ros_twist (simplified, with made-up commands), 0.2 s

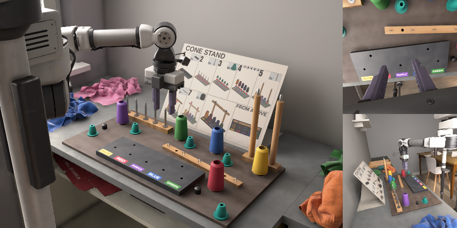R 679 43 189, -1 0 -100, 10 -100 0, 44. Base. Camera -161 -653 687, 71 56 -43, 63 -78 1

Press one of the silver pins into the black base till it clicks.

twist: {linear: {x: 0.158, y: 0.172, z: -0.066}, angular: {x: 0.01, y: 0.02, z: 0.13}}
gripper: {position: 0.018}
cmd_vel: {linear: {x: 0.000, y: 0.000}, angular: {z: 0.00}}
